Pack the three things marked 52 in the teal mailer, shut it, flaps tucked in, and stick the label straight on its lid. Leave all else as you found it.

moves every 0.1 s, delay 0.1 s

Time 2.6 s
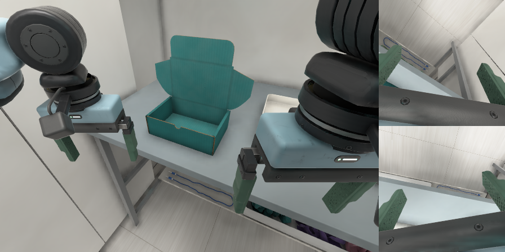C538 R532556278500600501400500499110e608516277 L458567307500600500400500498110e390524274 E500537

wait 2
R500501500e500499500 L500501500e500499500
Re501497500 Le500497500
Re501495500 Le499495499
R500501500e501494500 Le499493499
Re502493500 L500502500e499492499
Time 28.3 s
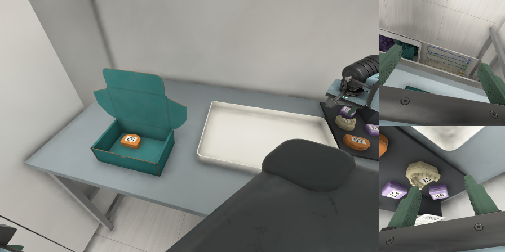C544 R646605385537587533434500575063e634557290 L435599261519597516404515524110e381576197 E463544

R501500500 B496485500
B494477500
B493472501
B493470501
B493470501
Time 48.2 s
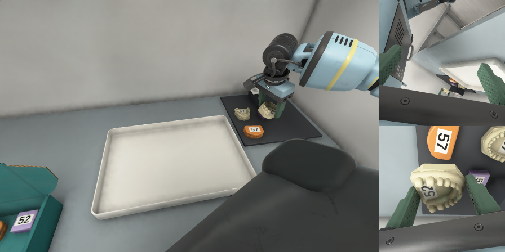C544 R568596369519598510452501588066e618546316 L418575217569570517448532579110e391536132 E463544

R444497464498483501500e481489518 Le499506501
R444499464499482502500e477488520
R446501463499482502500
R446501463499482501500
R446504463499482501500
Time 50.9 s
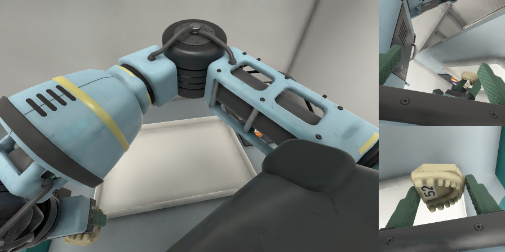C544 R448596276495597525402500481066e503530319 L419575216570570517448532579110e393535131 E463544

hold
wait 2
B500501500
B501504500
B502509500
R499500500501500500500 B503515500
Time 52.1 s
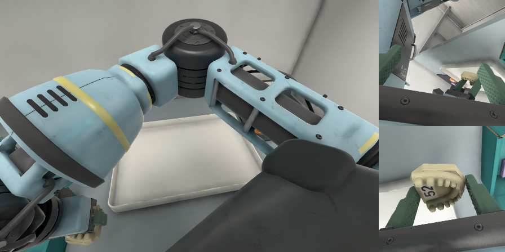C544 R448596277495596526402500481066e502530319 L419575216570570517448532579110e392535131 E463544

B507535500
B507536500
B507536500
B506535500
B506533500
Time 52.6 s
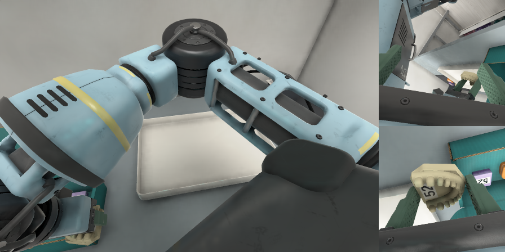C544 R448596277495597526402500481066e503530319 L419575216570570517448532579110e393535131 E463544

B506531499
B505529499
B504525500
B504521500
B503516500
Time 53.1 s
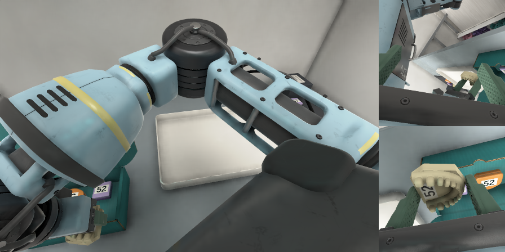C544 R448596277495597526402500481066e503530319 L419575216570570517448532579110e393535131 E463544

B502511500
B501506500
hold
hold
R499504510
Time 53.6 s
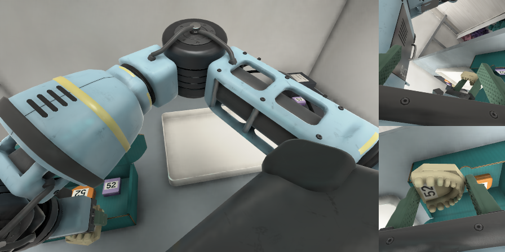C544 R448596277495597526402500481066e503530319 L419575216570570517448532579110e393535131 E463544

R496509520
R493514528
R492516532500499500500
R493520532
R494523528
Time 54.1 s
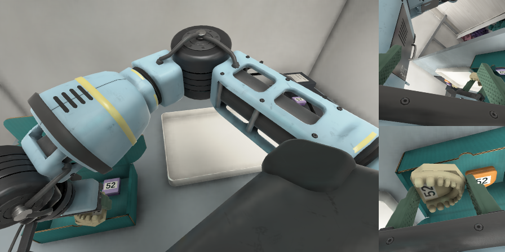C544 R446601288496597526402501481066e506534323 L419575216570570517448532579110e393535131 E463544

R496527517
R498529507
R499531502
R500529500
R500524500
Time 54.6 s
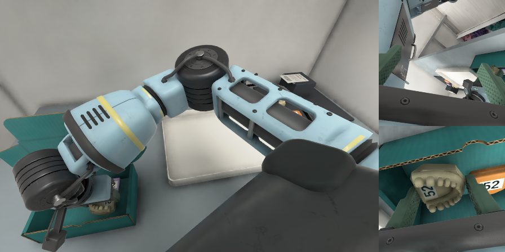C544 R443616296495597526402500481066e507543325 L419575216570570517448532579110e393535131 E463544

R500518500
R500514499
R500511499500500500510
R500507500500500500509
hold
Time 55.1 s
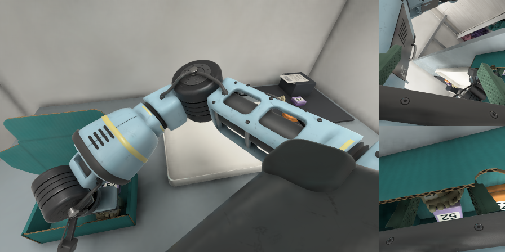C544 R443626296495597526402500481067e506549324 L419575216570570517448532579110e393535131 E463544

hold
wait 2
E509500
E532500
E563500
E585500
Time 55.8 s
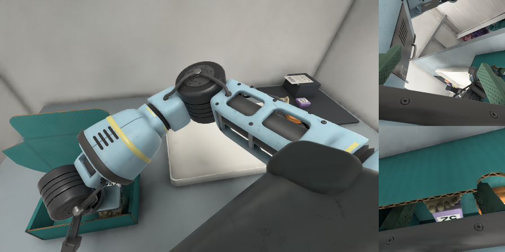C544 R446627299496597526401500485075e510549323 L419575220570570514451532581110e389535135 E466544

E587500
E566500
hold
hold
hold
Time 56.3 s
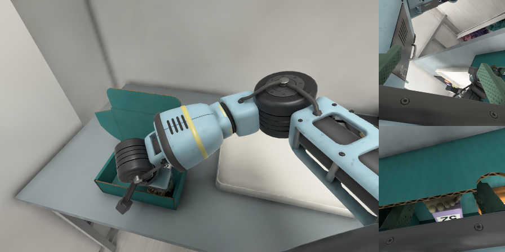C544 R477627314506596525403500523075e546549313 L422575251571570487485532593110e362535184 E488544

hold
hold
hold
R500498500
R500488500
R500476500
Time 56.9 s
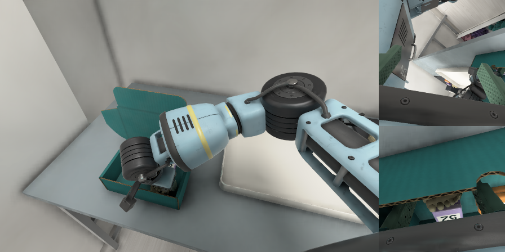C544 R479626315507597525403500524075e547549312 L422575253570570486487532594110e362535187 E489544

R500466500
R500461500
R500465500
R500473500
R500485500
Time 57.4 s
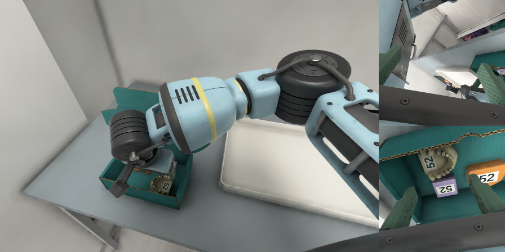C544 R478608315506596525403500524075e549539313 L422575253570570486487532594110e362535187 E489544

hold
hold
B499500500
B491499500
B477497500
R501499497500500501500 B467495500
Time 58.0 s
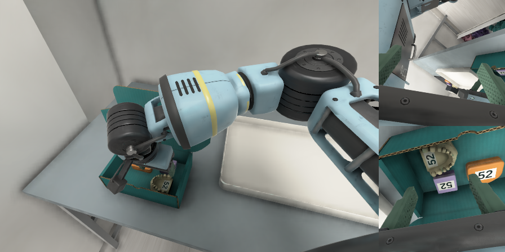C544 R479606314507597525403501525075e550537312 L422575252570569485487533594110e362535187 E489544

B468495500
B481497500
hold
hold
hold
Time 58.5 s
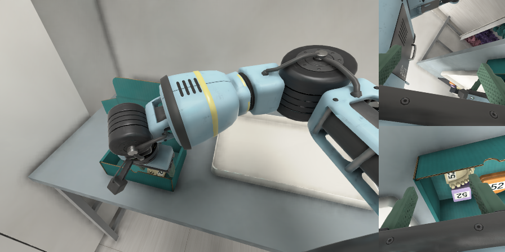C544 R478606315506597525403500524075e550538313 L422575253570570486487532594110e362535187 E489543

hold
hold
hold
hold
R506493501500504502467 L503505512501500500460
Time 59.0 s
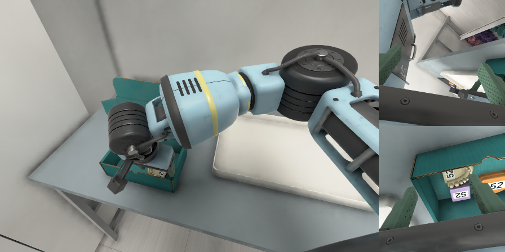C544 R479606315506597525403500524075e550537313 L422575253570570486487532594110e362535187 E489544

R513484501500508504500 L507509523502501501460
R517478503501512506500 L510512534502502502460
R519476505501515507500 L512515542503502502460e500556553
R521474507500519508500 L513515549505502503465e507548557
R522472509499523510500 L513514556507503504500e515542564
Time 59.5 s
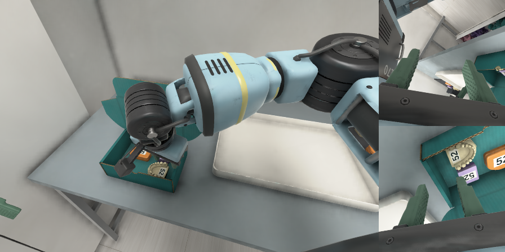C544 R487595316501597525411490544042e560533313 L426581270568572487489528595056e360556204 E489544

R521472511499525512500 L512511561508504505500e520532565
R519474514499527512500 L511507565509505506500e524519565
R516478515498526512500 L508501565510506508500
R514481516498526512500 L504496565512507509500
R513483517497526512500 L502491565512508510500
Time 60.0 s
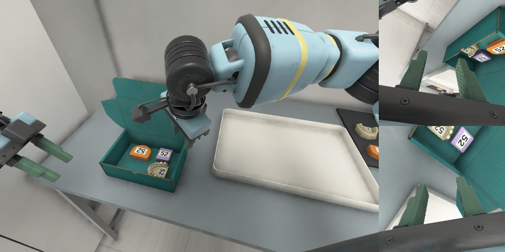C544 R497581323491597524446475580042e578529312 L431584304559581493496511599042e370571239 E489544

R512485518496526511500 L499486564513509510500
R512487519496526511500 L497483563513509511500
R511490521496526512500 L496481563513510512500
R510493520496523511500e514502496 L497483559511509511500
R508496518496519509500e512500496 L498488553509508509500
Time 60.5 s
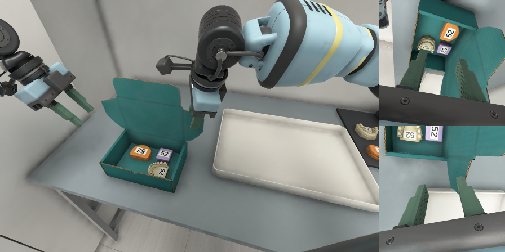C544 R503574334481595523497476597042e589530310 L431575339541591503514490599042e389560267 E489544

R506498516496516507500e510502497 L498493548508507508500
R505500513497512505500 L499497540506504505500
R504501510498509504500 L501501529503502503500
R502500506499505502500 L500502516
hold
